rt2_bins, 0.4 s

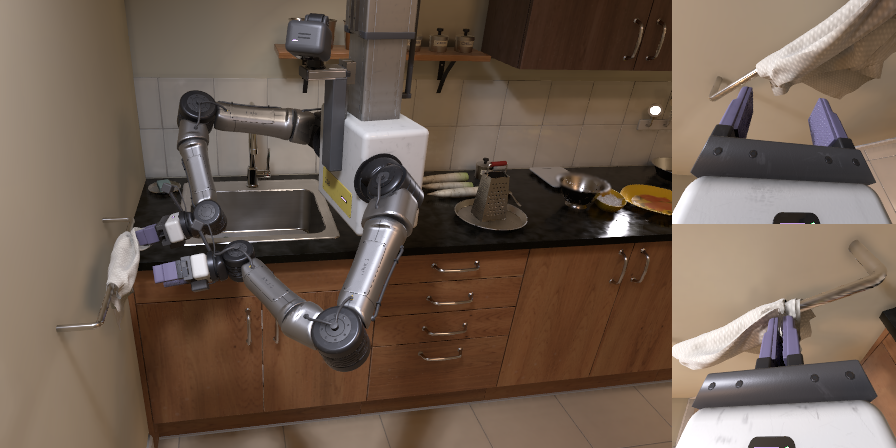R 592 -36 1057, 95 -18 -26, -24 -95 -20, 4. L 560 148 1046, 97 -19 -17, -25 -73 -64, 70. Base. Camera 606 1232 1724, -35 -82 -46, -93 37 5

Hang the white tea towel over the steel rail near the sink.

0 128 128 128 128 128 128 255 140 119 142 204 158 112 65 128 128 128
